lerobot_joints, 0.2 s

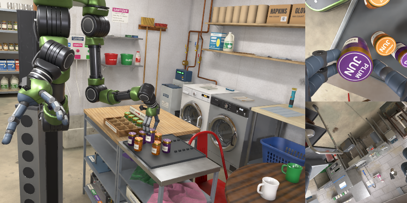R joints 59 12 135 -36 -111 -66, 287 -677 1303, 43 -70 -57, 88 19 43, 126, tips 0 -75 146, 12 74 147, -12 74 147. L joints -22 -2 110 -40 -100 -104, 450 144 1025, 0 -1 -100, 45 89 -1, 42, tips 0 29 145, 12 -30 146, -12 -29 146. Torso joints 814. Base. Camera 651 -1230 1549, -14 96 -25, 98 17 8
{"right_j1.pos": 58.9, "right_j2.pos": 11.7, "right_j3.pos": 135.2, "right_j4.pos": -35.6, "right_j5.pos": -110.7, "right_j6.pos": -66.0, "right_grip.pos": 100, "right_thumb_x.pos": 0.0, "right_thumb_y.pos": -74.9, "right_thumb_z.pos": 145.6, "right_index_x.pos": 11.5, "right_index_y.pos": 73.6, "right_index_z.pos": 146.7, "right_middle_x.pos": -11.5, "right_middle_y.pos": 73.6, "right_middle_z.pos": 146.7, "left_j1.pos": -22.0, "left_j2.pos": -2.1, "left_j3.pos": 110.0, "left_j4.pos": -40.0, "left_j5.pos": -100.4, "left_j6.pos": -104.5, "left_grip.pos": 33, "left_thumb_x.pos": 0.0, "left_thumb_y.pos": 29.3, "left_thumb_z.pos": 144.9, "left_index_x.pos": 11.5, "left_index_y.pos": -29.6, "left_index_z.pos": 146.5, "left_middle_x.pos": -11.5, "left_middle_y.pos": -29.5, "left_middle_z.pos": 146.4, "t1.pos": 814.3, "forward.pos": 0.0, "left.pos": 0.0, "turn_left.pos": 0.0}

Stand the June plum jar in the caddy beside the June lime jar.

{"right_j1.pos": 58.9, "right_j2.pos": 11.7, "right_j3.pos": 135.1, "right_j4.pos": -35.6, "right_j5.pos": -110.7, "right_j6.pos": -66.0, "right_grip.pos": 100, "right_thumb_x.pos": 0.0, "right_thumb_y.pos": -74.8, "right_thumb_z.pos": 145.6, "right_index_x.pos": 11.5, "right_index_y.pos": 73.6, "right_index_z.pos": 146.7, "right_middle_x.pos": -11.5, "right_middle_y.pos": 73.6, "right_middle_z.pos": 146.8, "left_j1.pos": -14.4, "left_j2.pos": -9.6, "left_j3.pos": 118.8, "left_j4.pos": -39.7, "left_j5.pos": -99.8, "left_j6.pos": -107.3, "left_grip.pos": 21, "left_thumb_x.pos": 0.0, "left_thumb_y.pos": 15.2, "left_thumb_z.pos": 141.5, "left_index_x.pos": 11.5, "left_index_y.pos": -16.8, "left_index_z.pos": 143.5, "left_middle_x.pos": -11.5, "left_middle_y.pos": -16.7, "left_middle_z.pos": 143.5, "t1.pos": 814.4, "forward.pos": 0.0, "left.pos": -0.1, "turn_left.pos": 0.0}
